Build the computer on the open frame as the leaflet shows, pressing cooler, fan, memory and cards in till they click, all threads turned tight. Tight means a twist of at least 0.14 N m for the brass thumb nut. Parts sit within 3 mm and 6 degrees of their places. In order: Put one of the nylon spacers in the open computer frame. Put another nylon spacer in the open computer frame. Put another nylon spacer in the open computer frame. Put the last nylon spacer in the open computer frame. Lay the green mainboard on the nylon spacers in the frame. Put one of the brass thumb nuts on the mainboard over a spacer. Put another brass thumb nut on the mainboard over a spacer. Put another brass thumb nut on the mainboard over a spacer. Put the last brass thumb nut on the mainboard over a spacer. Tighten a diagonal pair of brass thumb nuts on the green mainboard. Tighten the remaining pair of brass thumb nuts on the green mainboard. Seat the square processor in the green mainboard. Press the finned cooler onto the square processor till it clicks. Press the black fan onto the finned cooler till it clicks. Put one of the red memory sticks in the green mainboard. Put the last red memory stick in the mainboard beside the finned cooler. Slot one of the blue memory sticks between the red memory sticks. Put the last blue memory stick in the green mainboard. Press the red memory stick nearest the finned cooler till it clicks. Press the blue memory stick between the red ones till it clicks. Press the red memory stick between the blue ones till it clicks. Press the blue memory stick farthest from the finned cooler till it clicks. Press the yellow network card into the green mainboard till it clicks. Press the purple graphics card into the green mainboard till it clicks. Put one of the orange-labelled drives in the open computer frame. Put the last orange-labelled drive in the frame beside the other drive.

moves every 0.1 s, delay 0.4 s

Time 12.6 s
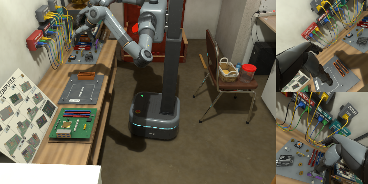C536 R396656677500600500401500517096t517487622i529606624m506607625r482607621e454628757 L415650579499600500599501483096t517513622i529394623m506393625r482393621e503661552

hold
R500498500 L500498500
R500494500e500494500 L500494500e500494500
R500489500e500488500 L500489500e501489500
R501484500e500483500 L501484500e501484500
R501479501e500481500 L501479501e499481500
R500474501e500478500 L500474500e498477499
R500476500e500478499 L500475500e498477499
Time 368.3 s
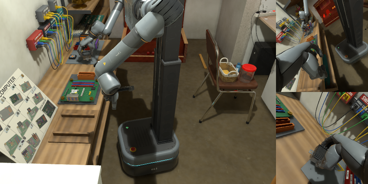C536 R400697632497600499404497472049t515514624i527580625m506580624r487542557e474604699 L466678469499600499523499403016t517476608i526431609m506456575r487460566e522561454

R499500446500505500500e484542463
R499499445500505500500e484539458
R499499446500505500500e484534455
R499499446500504500500e484530453
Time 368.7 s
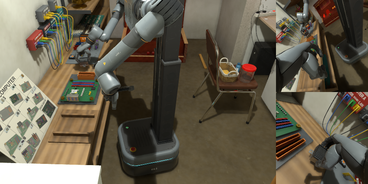C536 R400697608497600499402497479049t516514623i527580625m506580624r486543556e468624690 L466678469499600499523499403016t517476608i526431609m506456575r487460566e522561454

R499499447500504500500e485525451
R499499446499505501500e485520449
R499499446499505501500e486515447
R500499447500505500500e488511447
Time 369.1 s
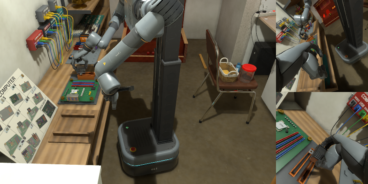C536 R399697585498600500401498487049t516514623i527580625m506580624r486543556e461641672 L466678469499600499523499403016t517476608i526431609m506456575r487460566e522561454

R500499449500505500500e490506448
R500499452500504500500e491502451
R499499461499503500500
R500499475499502500500
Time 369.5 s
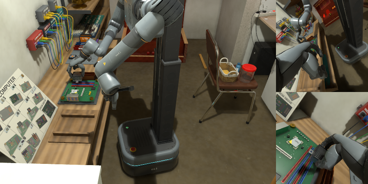C536 R399697562497600500400497494049t516514623i527580625m506580624r486543556e454650650 L466678469499600499523499403016t517476608i526431609m506456575r487460566e522561454

R500499487
R500499496500501500500
hold
hold
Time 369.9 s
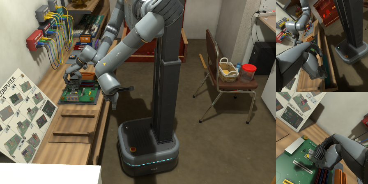C536 R398697541498600500400498500049t516514623i527580625m506580624r486543556e450652629 L466678469499600499523499403016t517476608i526431609m506456575r487460566e522561454

R500500500
hold
hold
R500502500
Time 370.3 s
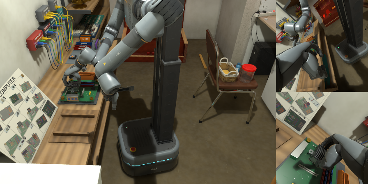C536 R398697538498600500400498502049t516514623i527580625m506580624r486543556e450652625 L466678469499600499523499403016t517476608i526431609m506456575r487460566e522561454

R499504500
R499505500499501499500
R499504499
hold
hold
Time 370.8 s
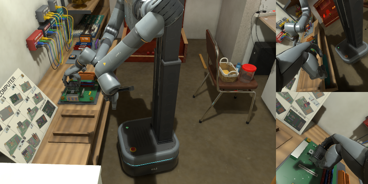C536 R398698538498600500400498502049t516514623i527580625m506580624r486543556e450652625 L466678469499600499523499403016t517476608i526431609m506456575r487460566e522561454

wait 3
R500502501
R500503501
R501504501
R501504500
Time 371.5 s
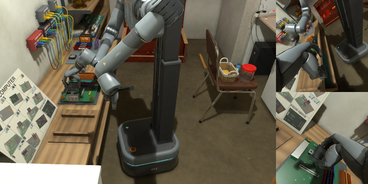C536 R398699537499600499400499503049t516514623i527580625m506580624r486543556e450652624 L466678469499600499523499403016t517476608i526431609m506456575r487460566e522561454

R500505500
R500505500
hold
hold
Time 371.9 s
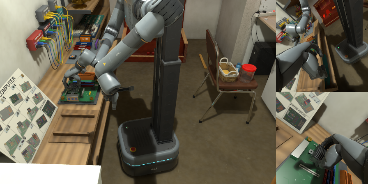C536 R398701538499600499400499503049t516514623i527580625m506580624r486543556e451652624 L466678469499600499523499403016t517476608i526431609m506456575r487460566e522561454

R500505500
R500510500
R500513501
R500516501t505546484i498475495
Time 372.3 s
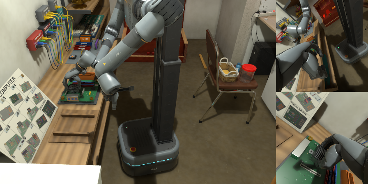C536 R398702538498600499400499503049t516514623i527580625m506580624r486543556e451652624 L466678469499600499523499403016t517476608i526431609m506456575r487460566e522561454

R500518501
R500519501
R500519501
hold
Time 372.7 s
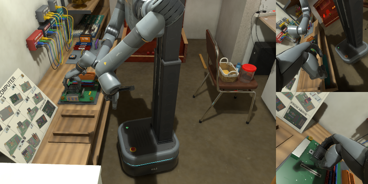C536 R398703538498600498400498503049t516514623i527579624m506580624r486543556e451652624 L467678469499600499523499403016t517476608i526431609m506456575r487460566e522561454

hold
R501516501
R501512502
R501507502
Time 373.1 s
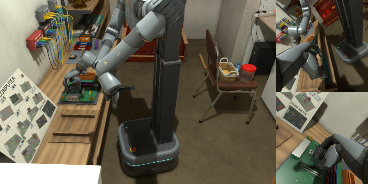C536 R398703537497600498400497503049t515514623i526579624m506579624r486543556e451652623 L467678469499600499523499403016t517476608i526431609m506456575r487460566e522561454

R501502501e497499503
R501499501501499500500
R501496501
hold
R500496501
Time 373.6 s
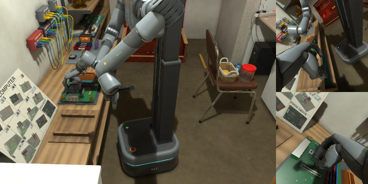C536 R398703538498600498400498504049t515514623i526579624m506579624r486543556e451652624 L466678469499600499523499403016t517476608i526431609m506456575r487460566e522562454

L501500501
L500500501
hold
hold
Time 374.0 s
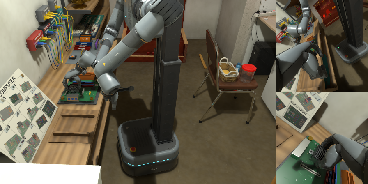C536 R398703538498600499400498503049t516514623i527579625m506580624r486543556e450652624 L466678469499600499523499403016t517476608i526431609m506456575r487460566e522561454

Rt503536491i499481497m500482495
Rt501513499i500493500m500494499
Rt500499500i500501500m500501500
R501497501t500499500i500501500m500501500
Rt500499500i500501500m500501500
Rt500498500i500502500m500501500
Rt500494500i500505500m500505500r500499502 L501500500
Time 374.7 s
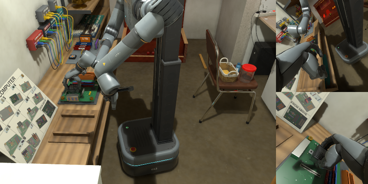C536 R398703538498600499400498503050t516513623i527580625m506580624r486543556e451652624 L466678469499600499523499403016t517476608i526431609m506456575r487460566e522562454

Rt500491500i501510500m500511500r500499505
R500500500t501494500i501507500m500508500r500499505
Rt501498500i500501500m500502500r500499505
R500499500t501501500m500497500r500499505
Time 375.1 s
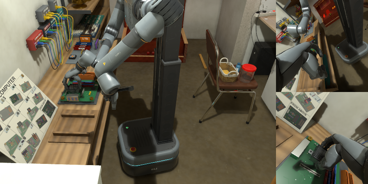C536 R398702538498600499400498503055t516511623i527583625m506583625r486543556e451652625 L466678469499600499523499403016t517476608i526431609m506456575r487460566e522562454

R500493500r500499505
R500486500t500501500
R500477500t500501500
R500470500
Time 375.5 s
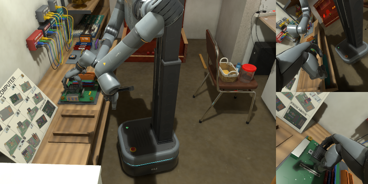C536 R398702538498600499400498503071t517504623i528590625m506591625r487542561e451652625 L466678469499600499523499403016t517476608i526431609m506456575r487460566e522561454

R500464500
R500462500e492496497
R500470500
R499481500
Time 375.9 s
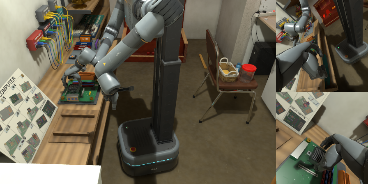C536 R398696538498600499400498503067t517505623i527589625m506588625r487541566e450652625 L466678469499600499523499403016t517476608i526431609m506456575r487460566e522561454

R500491500
hold
hold
R500500500
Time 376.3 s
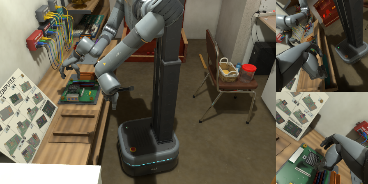C536 R398681538498600499400498503067t517505623i527589625m506588625r487541566e448651624 L466678469499600499523499403016t517476608i526431609m506456575r487460566e522561454

hold
R500500501500500499500
R499502505501499497500
R497505510502497495500
R495508515503495493500e504502507
R494510520504494491500e507504508
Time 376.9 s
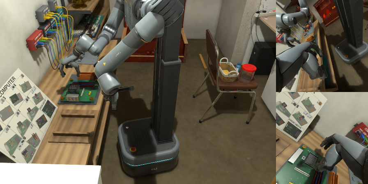C536 R398679538498600499400498503067t517505623i527589625m506588625r487541566e447650623 L466678469499600499523499403016t517476608i526431609m506456575r487460566e522561454

R495511524504492489500e508504510
R494512529504490487500e508504513
R494513534503487485500e509504515
R494513539501485485500e511504518
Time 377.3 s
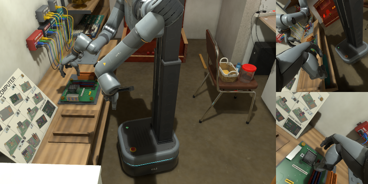C536 R397681542505600502400505498067t517505623i527589625m506588625r487541566e448651625 L466678469499600499523499403016t517476608i526431609m506456575r487460566e522561454

R494511542499484486500e512504519
R494510547497482487500e514504520
R495508549495480489500e515503521
R496506552493479492500e516502523
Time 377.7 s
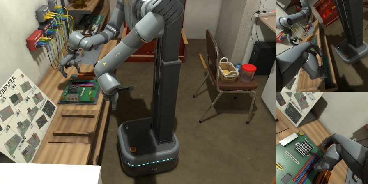C536 R395686554523597510404524484067t517505623i527589625m506588625r487541566e451652631 L466678469499600499523499403016t517476608i526431609m506456575r487460566e522561454

R496504554491479495500e517501524
R496502557490478498500e519500525
R496499559489478502500e519498525
R497495560489478506500e520497525
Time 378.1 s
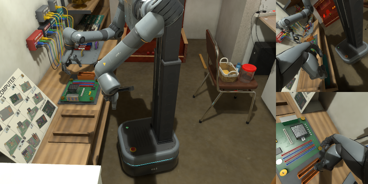C536 R393690574538591514418540459067t517505623i527589625m506588625r487541566e458654640 L466678469499600499523499403016t517476608i526431609m506456575r487460566e522561454

R497492558490479509500e520496525
R498489557491480512500e520494524
R498486556492481515500e520493523
R498483552493482517500e519492522
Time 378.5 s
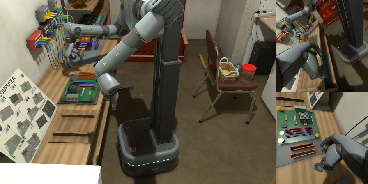C536 R392691598536592513437534430067t517505623i527589625m506588625r487541566e466654651 L466678469499600499523500403016t517476608i526431609m506456575r487460566e522561454

R499481548495483517500e518491521
R499480543497484518500
R499479538498486517500
R500479533500488516500
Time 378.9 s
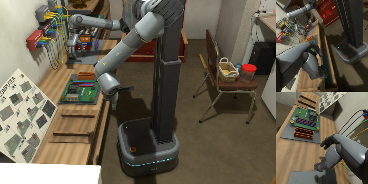C536 R390687623515599507458513410067t517505623i527589625m506588625r487541566e475652661 L466678469499600499523499403016t517476608i526431609m506456575r487460566e522561454

R500481527501489515500
R500483522501491513500e510492511
R500486517501493510500e507493510
R500490512501495507500e505495506
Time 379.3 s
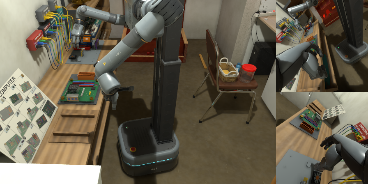C536 R389678642488599502479499402067t517505623i527589625m506588625r487541566e482648669 L466678469499600499523499403016t517476608i526431609m506456575r487460566e522561454

R500494506500497504500e503497503
R500498502
hold
hold
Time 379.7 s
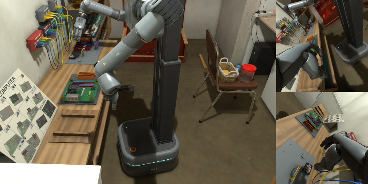C536 R388670652468595500493498400067t517505623i527589625m506588625r487541566e487645674 L466678469499600499523499403016t517476608i526431609m506456575r487460566e522562454

R497505500t500501500m500499500
R493512500t500504501
R485522500t500512500i500497500m500495499r500500499
R479532501t500501500i500502500m500499500r500500501
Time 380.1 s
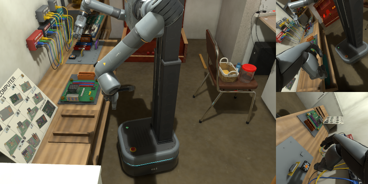C536 R388669653465594499496498400067t517505623i527589625m506588625r487541566e488644675 L466678469499600499523499403016t517476608i526431609m506456575r487460566e522561454

R474539501t500506500i500497500m500496500r500500499
R473541501t500494500i500499500m500502501r500500501 L500500500
R474539501501500500500m500502500
R477535500
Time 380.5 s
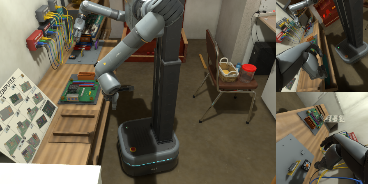C536 R383676653465594499496497400058t517512624i527587625m506585624r487541566e485644674 L466678469499600499523499403016t517476608i526431609m506456575r487460566e522561454

R484525500
R490515500
R496507500
hold
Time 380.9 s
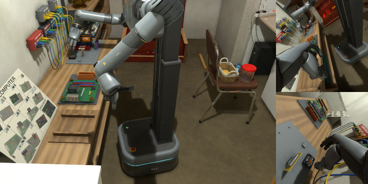C536 R372693654466594499496498400062t517508624i527587625m506587625r487541567e475646671 L466678469499600499523499403016t517476608i526431609m506456575r487460566e522561454

hold
hold
hold
R499493501
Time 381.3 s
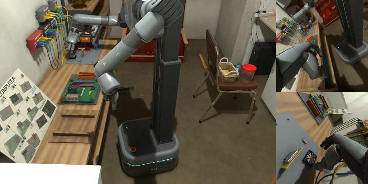C536 R368699654465594500496498400064t517507624i527587625m506587625r487541567e469646669 L466678469499600499523499403016t517476608i526431609m506456575r487460566e522561454

R500485501
R500476500
R500470500
R500467500
R500466500e498497504
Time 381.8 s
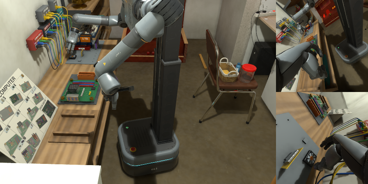C536 R368698654465594500496498400064t517507624i527587625m506587625r487541567e469646669 L466678469499600499523499403016t517476608i526431609m506456575r487460566e522561454

R500466501
R500466501
R500464502
R501466502
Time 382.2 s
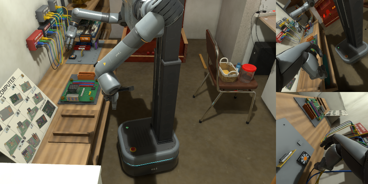C536 R368686654465594500495498400064t517507624i527587625m506587625r487541567e470644672 L466678469499600499523499403016t517476608i526431609m506456575r487460566e522561454

R501485504499499500500
R500508507499498501500
R499528505
R499537502
